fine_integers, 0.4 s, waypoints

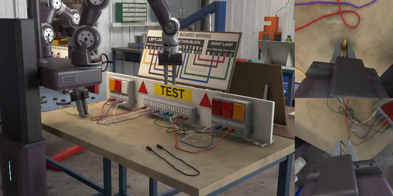R 333 -377 262, 10 10 -99, 70 -71 0, 21. L 298 208 20, 5 -24 -97, -97 -25 1, 21. Base. Camera -802 -1442 530, 67 71 -21, 73 -69 0
33284,-37692,26233,-28527,-11702,-2035,2102,29774,20799,1966,23534,-18121,2834,2106,0,0,0

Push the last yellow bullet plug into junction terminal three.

33214,-37732,26232,-28558,-11705,-2010,2102,29727,20756,1274,23586,-18144,2841,2106,1,9,0
